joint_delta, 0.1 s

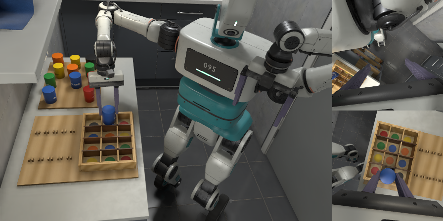R joints 99 87 -98 132 -88 76 -4, 354 -300 101, 16 19 -97, 76 -65 0, 52. L joints 5 132 45 129 -27 92 -123, 217 214 333, 0 0 -100, 0 100 0, 128. Torso joints 320. Base. Camera 933 326 911, -62 -38 -68, -59 80 9

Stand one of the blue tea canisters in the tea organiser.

R474500485500470470501489
